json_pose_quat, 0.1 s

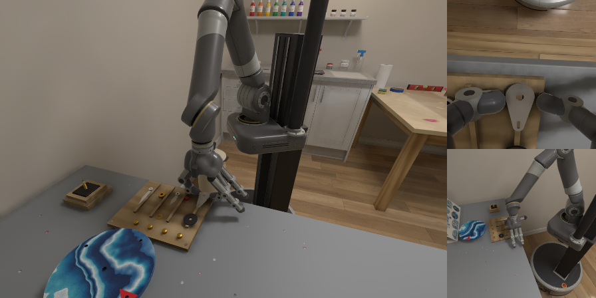R 330 338 22, 0 0 -100, -86 51 0, 34, tips 0 -30 158, 30 125 157, 0 27 160, -30 125 157. Base. Camera 387 836 486, -20 -84 -50, -98 22 1
{"arm": {"position": [0.330, 0.338, 0.022], "rotation": [0.002, 0.497, -0.868, 0.000], "gripper": 0.034, "thumb": [0.000, -0.030, 0.158], "index": [0.030, 0.125, 0.157], "middle": [0.000, 0.027, 0.160], "ring": [-0.030, 0.125, 0.157]}, "base": [0.000, 0.000, 0.000]}

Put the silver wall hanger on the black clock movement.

{"arm": {"gripper": 0.026, "thumb": [0.000, -0.026, 0.158], "index": [0.030, 0.126, 0.157], "middle": [0.000, 0.023, 0.160], "ring": [-0.030, 0.126, 0.157]}}
